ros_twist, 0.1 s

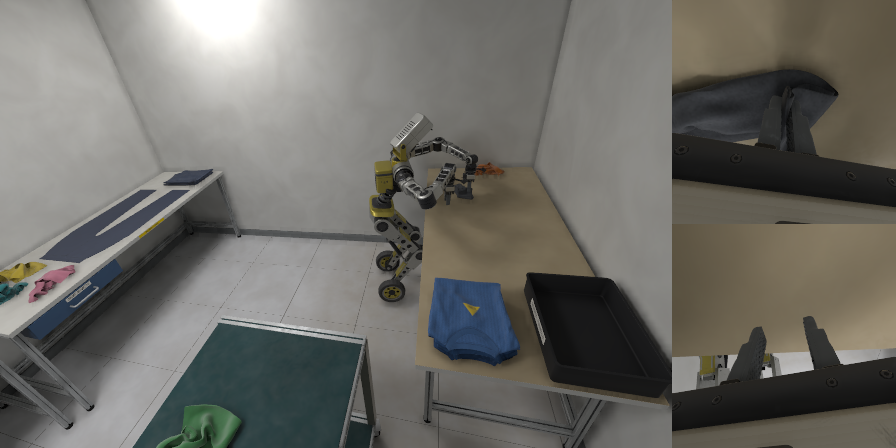R 287 -281 932, 0 0 -100, -4 -100 0, 42. L 500 -8 846, -2 -12 -99, -22 -97 12, 8. Base. Camera -172 -1970 1913, -11 84 -54, 99 5 -13

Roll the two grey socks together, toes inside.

right_twist: {linear: {x: 0.000, y: 0.000, z: 0.000}, angular: {x: 0.00, y: 0.00, z: 0.00}}
right_gripper: {position: 0.042}
left_twist: {linear: {x: 0.007, y: 0.000, z: 0.079}, angular: {x: -0.13, y: 0.05, z: 0.12}}
left_gripper: {position: 0.006}
cmd_vel: {linear: {x: 0.000, y: 0.000}, angular: {z: 0.00}}
